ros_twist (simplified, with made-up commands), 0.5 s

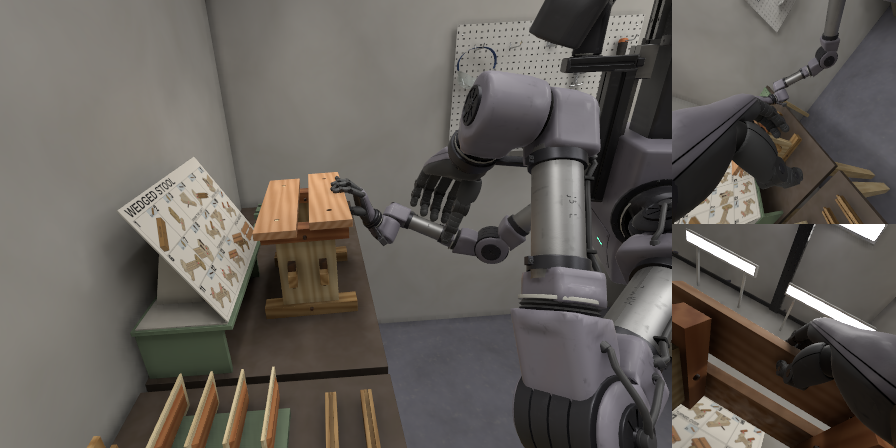R 689 -67 1064, 76 62 19, -22 -1 97, 13, tips 21 55 118, 24 84 126, 5 81 126, -14 88 122, -39 98 105. L 361 263 1174, 25 3 -97, -24 97 -3, 57, tips 15 -11 124, 24 -82 126, 5 -82 126, -14 -83 121, -36 -83 109. Base. Camera 320 813 1416, 35 -84 -40, -93 -36 -5

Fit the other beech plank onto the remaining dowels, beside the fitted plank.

right_twist: {linear: {x: 0.001, y: 0.000, z: -0.023}, angular: {x: 0.00, y: 0.00, z: 0.00}}
right_gripper: {position: 0.000}
right_thumb: {thumb_x: 0.000, thumb_y: 0.000, thumb_z: 0.000}
right_index: {index_x: 0.000, index_y: 0.000, index_z: 0.000}
right_middle: {middle_x: 0.000, middle_y: 0.000, middle_z: 0.000}
right_ring: {ring_x: 0.000, ring_y: 0.000, ring_z: 0.000}
right_little: {little_x: 0.000, little_y: 0.000, little_z: 0.000}
left_twist: {linear: {x: 0.000, y: 0.000, z: 0.000}, angular: {x: 0.00, y: 0.00, z: 0.00}}
left_gripper: {position: 0.057}
left_thumb: {thumb_x: 0.000, thumb_y: 0.000, thumb_z: 0.000}
left_index: {index_x: 0.000, index_y: 0.000, index_z: 0.000}
left_middle: {middle_x: 0.000, middle_y: 0.000, middle_z: 0.000}
left_ring: {ring_x: 0.000, ring_y: 0.000, ring_z: 0.000}
left_little: {little_x: 0.000, little_y: 0.000, little_z: 0.000}
cmd_vel: {linear: {x: 0.000, y: 0.000}, angular: {z: 0.000}}
